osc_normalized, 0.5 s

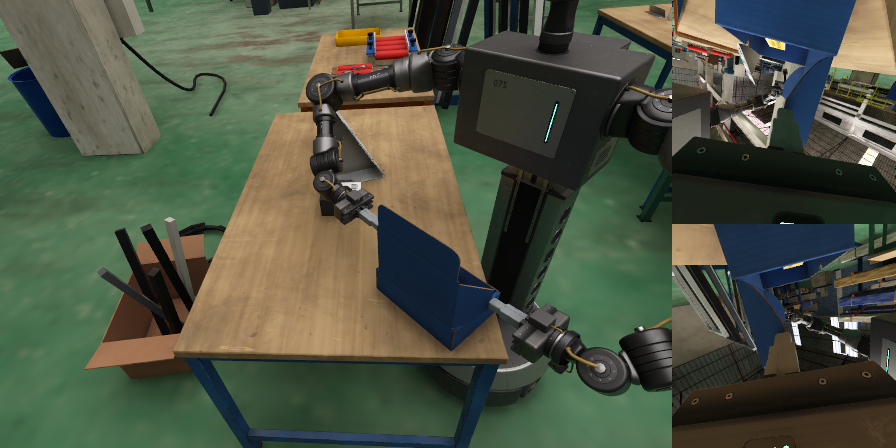R 462 -151 959, -2 99 -14, -100 -2 0, 0. L 470 206 960, -6 -99 -14, 100 -7 0, 0. Base. Camera 995 406 1633, -44 -62 -65, -77 64 -9

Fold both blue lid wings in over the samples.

[-0.096, 0.272, 0.000, -0.003, 0.000, -0.043, 1.00, -0.111, -0.267, 0.001, 0.003, -0.003, 0.052, 1.00, 0.000, 0.000, 0.000]
